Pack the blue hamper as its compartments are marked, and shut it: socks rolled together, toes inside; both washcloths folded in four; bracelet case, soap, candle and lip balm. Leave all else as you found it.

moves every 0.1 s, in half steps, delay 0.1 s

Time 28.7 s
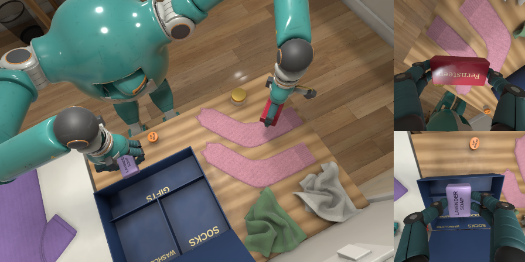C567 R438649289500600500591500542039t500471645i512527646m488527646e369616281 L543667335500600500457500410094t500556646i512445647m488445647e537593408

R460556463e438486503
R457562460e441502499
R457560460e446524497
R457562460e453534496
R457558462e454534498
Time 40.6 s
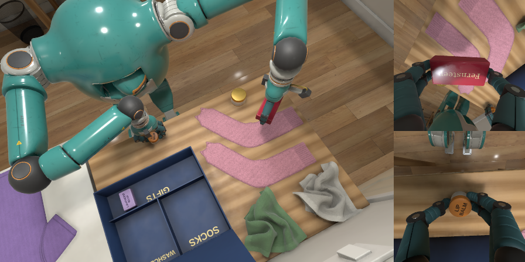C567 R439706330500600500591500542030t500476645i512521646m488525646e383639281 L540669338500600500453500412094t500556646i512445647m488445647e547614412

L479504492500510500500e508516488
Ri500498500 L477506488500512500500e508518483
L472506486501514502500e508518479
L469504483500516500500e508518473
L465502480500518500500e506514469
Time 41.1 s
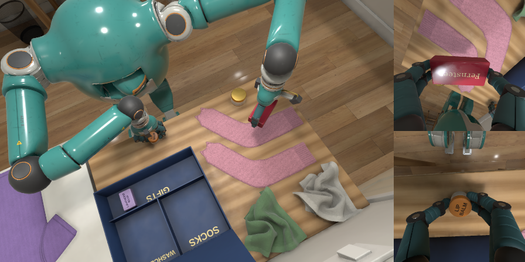C567 R439706330500600500591500542030t500476645i512521646m488525646e383639281 L535670335500600500444500417094t500556646i512445647m488445647e549618408

Re502494499 L463500479500520500500e506510465
L460496478500522500500e505510465
L459494476500522500500e502506460
L459492476500522500500e500500459
L459488476500524500500e499496461
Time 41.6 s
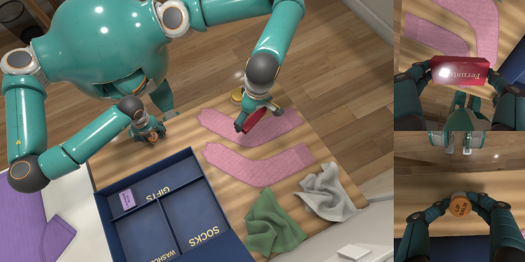C567 R439706330500600500591500542030t500476645i512521646m488525646e383638281 L524669329500600500429500430094t500556646i512445647m488445647e551621398

L461488480501524502500e496490465
L463486481500520500500e495486467
L467484484498518501500e494488470
L470484487498518501500e493488475
L476486489500516500500e494490476
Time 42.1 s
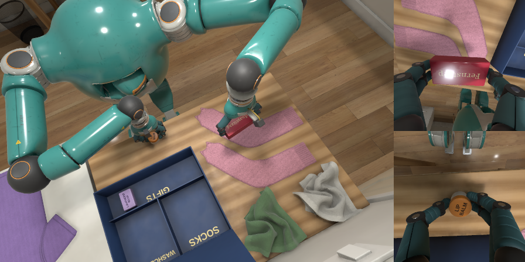C567 R439706330500600500591500542030t500476645i512521646m488525646e383638281 L514666324500600500416500446094t500556646i512445647m488445647e549619388

L480486489500514500500e494488481
L485488491501512502500e494486485
L489492494501508502500
L492494497500504500500
hold
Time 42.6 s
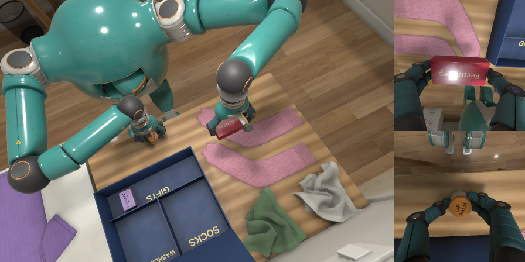C567 R439706330500600500591500542030t500476645i512521646m488525646e383638281 L509663321500600500410500457094t500556646i512445647m488445647e548616383

hold
L500498500
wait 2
L484500489
L466500476
R500500500 L445500463
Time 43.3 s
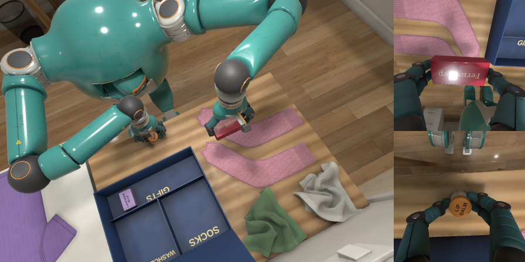C567 R439706330500600500591500542030t500476645i512521646m488525646e383638281 L507662320500600500410500457094t500556646i512445647m488445647e548616381

L433502455e476502425
L425504452500502500500e467498418
L424504450
L425508452
L426510454
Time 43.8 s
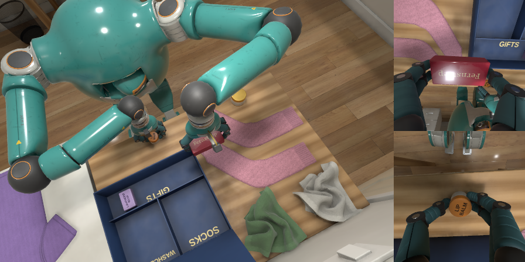C567 R439706330500600500591500542030t500476645i512521646m488525646e383638281 L489663308500600501409500458094t500556646i512445647m488445647e540617361

L425514456
L425520458
L432534464
L443548470
L462550482e475520472
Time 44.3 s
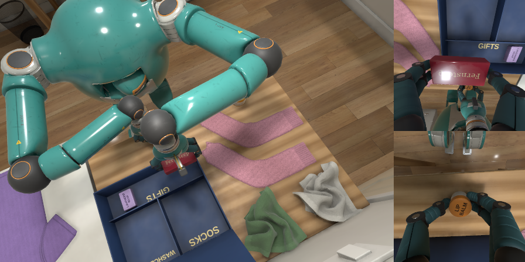C567 R439706330500600500591500542030t500476645i512521646m488525646e383638281 L469668296500600500409501458094t500556646i512445647m488445647e527620342

L479542492e487514486
L492524497
hold
hold
hold
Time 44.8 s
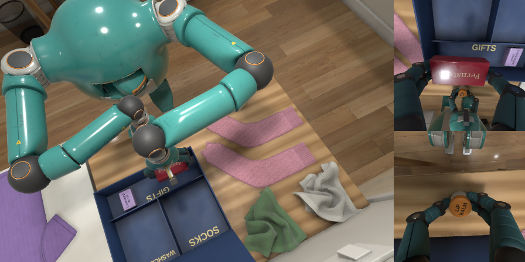C567 R439706330500600500591500542030t500476645i512521646m488525646e383638281 L463677293500600500409500458094t500556646i512445647m488445647e523624337

hold
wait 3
L500512500
L500528500
L500544500
L501554502
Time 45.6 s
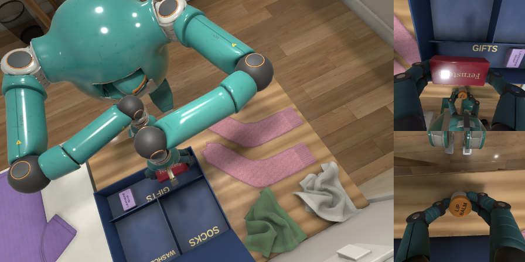C567 R439706330500600500591500542030t500476645i512521646m488525646e383638281 L463681293500600500409500458094t500556646i512445647m488445647e523625337

L500558500
L502558499
L502558499
L500556500
L500546500
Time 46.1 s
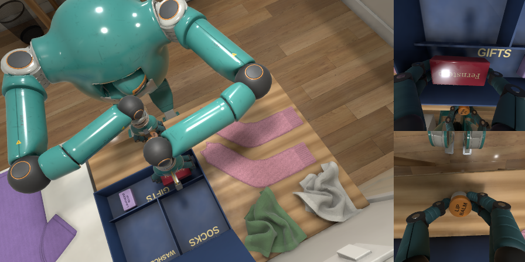C567 R439706330500600500591500542030t500476645i512521646m488525646e383638281 L463697293500600500409500458094t500556646i512445647m488445647e524634337

L501532502
L500516500
hold
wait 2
L500502500
L500504500
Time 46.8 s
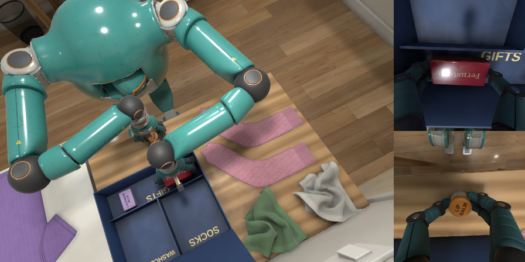C567 R439706330500600500591500542030t500476645i512521646m488525646e383638281 L463703293500600500409500458094t500556646i512445647m488445647e524638337

L500508500
L500508500
L500508500
L500508500
L500508500
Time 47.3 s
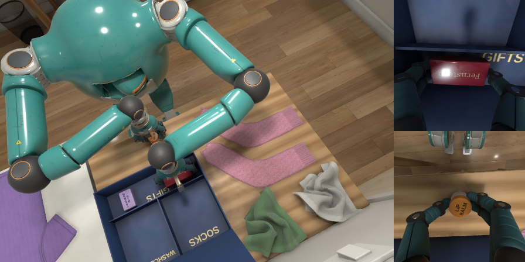C567 R439706330500600500591500542030t500476645i512521646m488525646e383638281 L463705293500600500409500458094t500556646i512445647m488445647e523639337

L500506500
L500508500
L500500500
hold
L500500500
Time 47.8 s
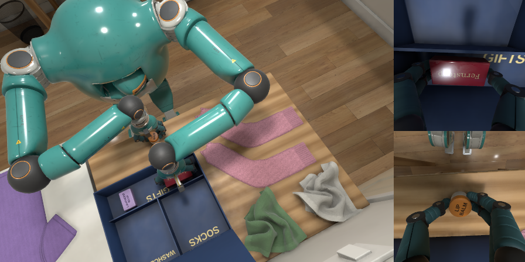C567 R439706330500600500591500542030t500476645i512521646m488525646e383638281 L463706293500600500409500458094t500556645i512444647m488444647e524639337

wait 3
Lt500491501i500508501m500507501
Lt500498500i500502500m500502500
Lt500501500i500499500m500499500
Lt500502500i500497500m500497500
Lt500503500i500496500m500496500
Lt500505500i500496500m500496500
Lt500504500
Lt500502500m500499500
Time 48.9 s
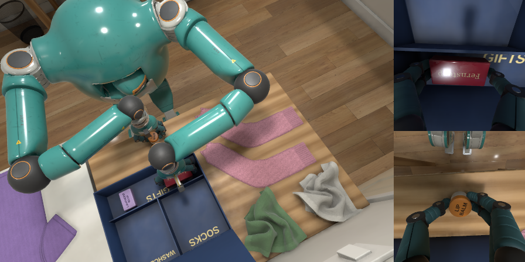C567 R439706330500600500591500542030t500476645i512521646m488525646e383638281 L463706293500600500409500458103t500560645i512440647m488440647e523639337

hold
hold
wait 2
R500486500 L500468500
R500470500 L501436502
R500464500 L501422502
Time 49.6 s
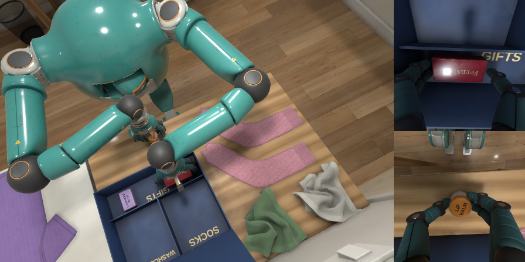C567 R439704330500600500591500542030t500476645i512521646m488525646e383638281 L463701293500600500409500458106t500562645i512439647m488439647e524638337

R500468500 L500430500
R500482500 L499458498
R500494500 L500486500
hold
hold
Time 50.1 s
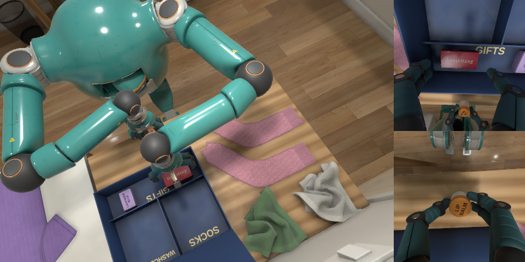C567 R439699330500600500591500542030t500476645i512521646m488525646e383634281 L463690294500600500409500458106t500562645i512439647m488439647e524631337

R500490500 L500482500t500495500i500504500m500504500
R500478500 L501464502t500487500i500512500m500512500
R497466499 L510450509505500502500i500512500m500512500
R494458496 L523448518513500505500t500499500i500501500m500501500
R491458489 L541458535516500506500t500497501i500502501m500502501
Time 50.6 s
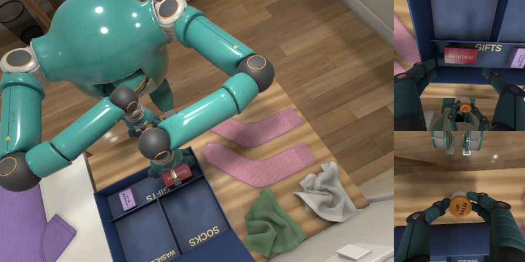C567 R438693330501600500591499542030t500476645i512521646m488525646e382631281 L465681295499600503409500458085t500551645i512449647m488449647e524628338

R487460484 L556476548516500506500t500501500i500503500m500503500
R481464480 L561486556514500507500m500504500
R477466477 L562490558513500505500t500497500m500503500e548490562
R476468474 L559494557513500505500t500495500i500503500m500503500
R477472471 L559494557513500505500t500498500i500501500m500501500
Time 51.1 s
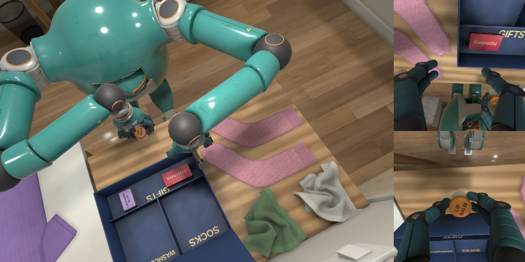C567 R433683325501600500591499542030t500476645i512521646m488525646e374625280 L480675309493598516409500458082t500551646i512452647m488451647e536625351

R478476468 L558498560511500504500t500498500i500503500m500503500
R478478464 L558500560508500503500t500493500i500507500m500507500
R483486460 L556502563507500501500t500501500i500499500m500499500
R492494456 L554502564t500502500
R497500453 L553504567
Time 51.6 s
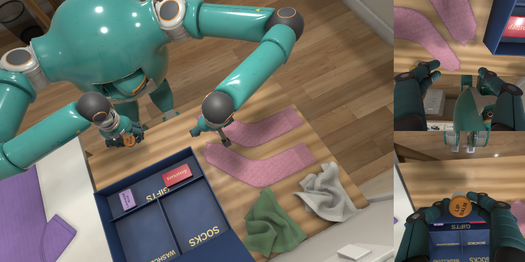C567 R428677315501600500591499542030t500476645i512521646m488525646e363622279 L496675327489597523409500458074t500546646i512455647m488455647e546624370

R502500454 L551506567
R504500453 L549508568
R505500452498500501500e489498500 L549510568
R506502454e494498501 L548514566
R509502455e496502500 L547516569
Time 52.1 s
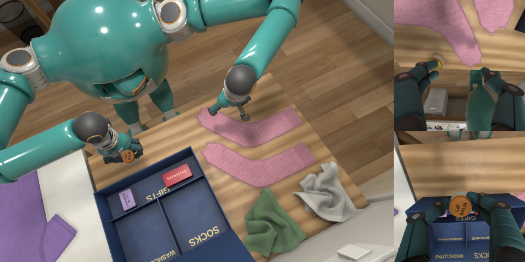C567 R428677301500600500591500542030t500476645i512521646m488525646e358623279 L510677345489597523409500458080t500549646i512452647m488452647e550619395

R511502454e497504499 L545520570
R513502453e502504499 L540526568
R513502455e506504499 L532542558
R514504457 L527554547
R511506465 L518554531
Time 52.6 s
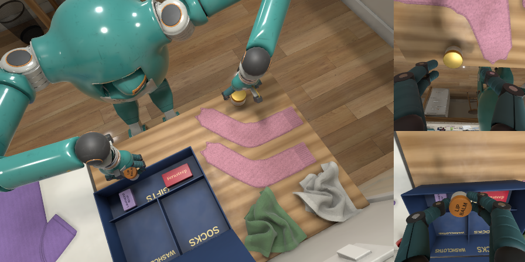C567 R431678289500600500591500542030t500476645i512521646m488525646e358624279 L520686363489597524409500458080t500549646i512452647m488452647e546612418

R509502475 L508542518
R503500488 L504522509
R501500497
hold
hold
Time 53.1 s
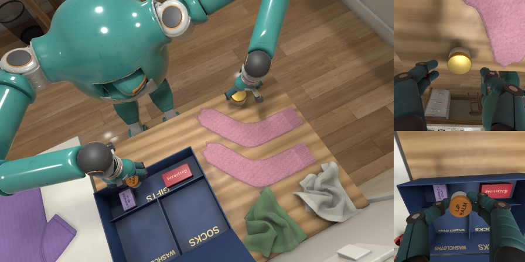C567 R433678284500600500591500542030t500476645i512521646m488525646e359625279 L522693367489597524409500458080t500549646i512452647m488452647e544610421

R500510500 L500504500
R500520500 L498508501
R503534501t500506499m500491497 L499514503
R503542501 L500518504
R501546502 L500518504
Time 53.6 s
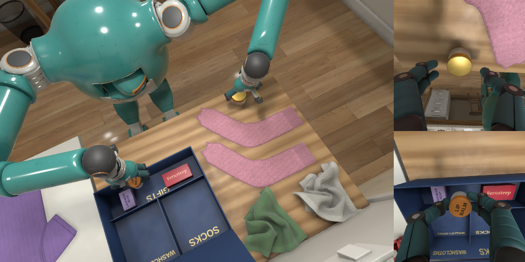C567 R433684284500600500591500542030t500476645i512521646m488525646e359627279 L522695367489597524409500458080t500549646i512452647m488452647e545611420

R501546502 L500518504
R500546500 L500518504
R500544500 L499520503
R500546500e502518499 L500520504
R500544500 L500518504
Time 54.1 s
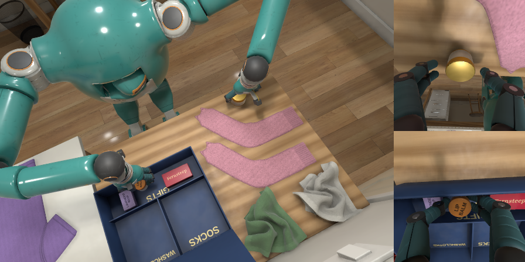C567 R433697285500600500591500542030t500475645i512521646m488524646e359634278 L522701368489597524409500458080t500549646i512452647m488452647e545612419

R497534499 L499514503
R497524499 L499510503
R499514498
hold
L500500500
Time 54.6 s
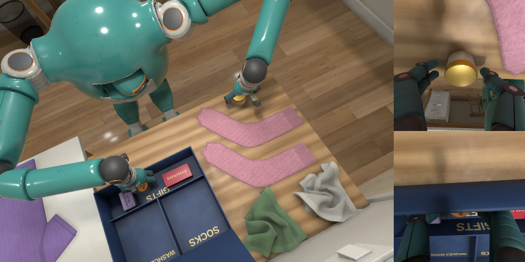C567 R433704284500600500591500542030t500475645i512521646m488524646e359638278 L522703369489597524409500458080t500549646i512452647m488452647e546612419

hold
R498500501t500508498m500492498 Lt500495500i500504500m500504500
R495500498i500497499m500491498 Lt500488500i500512500m500511500
R492500497t500509498 Lt500488500i500512500m500511500
R489500496 Li500512500m500512500
R489500496 Lt500489500i500512500m500512500
R491500495 Lt500502500i500511500m500512500
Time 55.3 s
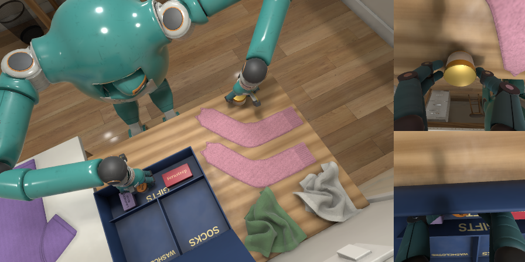C567 R431704284500600500591500542030t500476645i512521646m488525646e358638278 L522703369489597524409500458058t500538646i512463647m488462647e546612419

R491500495 Lt500498499i500500499m500500499
R489502496 Lt500492498i500502499m500502499
R491502495 Lt500484496i500503498m500503498
R494500496 Lt500486497i500507498m500506498
Lt500486497i500511498m500511498
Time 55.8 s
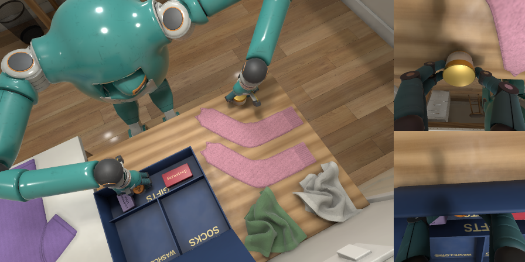C567 R429704282500600500591500542030t500476646i512521646m488525646e355638278 L522704369489597524409500458051t500535645i512467646m488466647e546612419

Lt500488498i500512498m500512498
hold
hold
R500502500
R500504500
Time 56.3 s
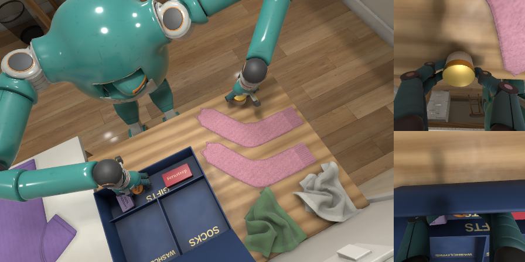C567 R429704282500600500591500542030t500476646i512521646m488525646e355638278 L522704369489597524409500458050t500534645i512467646m488467646e546612419

R500506500
R500506500
R500506500
R500506500
R500500500t500509497i500496499m500489497 L500500500
hold
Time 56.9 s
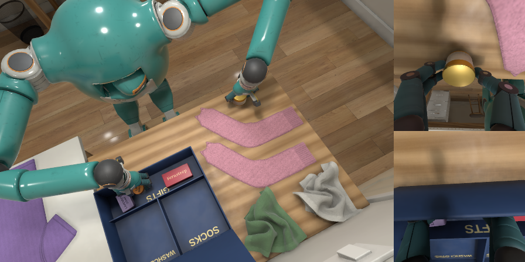C567 R429705282500600499591500542030t500476646i512521646m488525646e355639278 L522703369489597524409500458050t500534645i512467646m488467646e546612419

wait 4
Rt500506498i500497499m500493498
Rt500501500i500499500m500498500
Rt500499500i500501500m500501500
Rt500498500i500503500m500503500
Rt500497500i500504500m500504500
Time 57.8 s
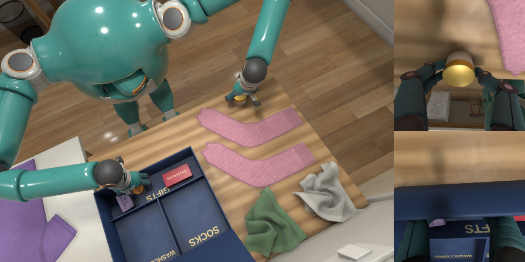C567 R429705282500600500591500542031t500475646i512521646m488526647e355639278 L522704369489597524409500458050t500534645i512467646m488467646e546612419

Rt500494500i500507500m500505500
Rt500492500i500508500m500505500
Rt500493500m500502500
Rt500496500m500501500
Rt500499500
